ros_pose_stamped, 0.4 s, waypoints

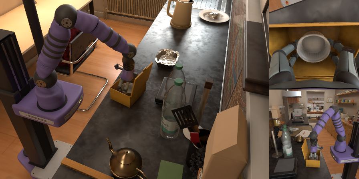R 439 190 39, 0 0 -100, 23 97 0, 74, tips 19 -47 147, 18 43 147, -18 43 147, -18 -46 147. Camera 781 -762 933, -23 71 -66, 94 33 3
pose: {position: {x: 0.4394, y: 0.1896, z: 0.0393}, orientation: {x: 0.114, y: 0.993, z: 0.002, w: 0.001}}
gripper: {position: 0.0740}
thumb: {thumb_x: 0.0187, thumb_y: -0.0471, thumb_z: 0.1471}
index: {index_x: 0.0184, index_y: 0.0428, index_z: 0.1467}
middle: {middle_x: -0.0184, middle_y: 0.0432, middle_z: 0.1467}
ring: {ring_x: -0.0184, ring_y: -0.0463, ring_z: 0.1467}

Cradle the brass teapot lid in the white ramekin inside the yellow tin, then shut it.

pose: {position: {x: 0.4396, y: 0.1896, z: 0.0350}, orientation: {x: 0.114, y: 0.993, z: 0.002, w: 0.001}}
gripper: {position: 0.0763}
thumb: {thumb_x: 0.0188, thumb_y: -0.0482, thumb_z: 0.1471}
index: {index_x: 0.0184, index_y: 0.0439, index_z: 0.1467}
middle: {middle_x: -0.0184, middle_y: 0.0443, middle_z: 0.1467}
ring: {ring_x: -0.0184, ring_y: -0.0473, ring_z: 0.1466}
